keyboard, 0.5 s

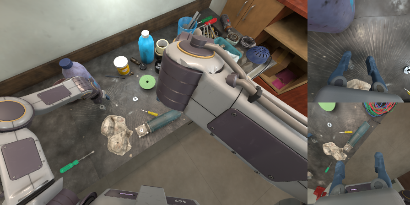R 61 334 144, 0 100 0, 99 0 -11, 72. L -300 647 278, -3 98 19, 99 0 16, 36. Base. Camera 690, 0 93 36, 100 0 0

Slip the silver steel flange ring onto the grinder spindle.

L> a20 s37
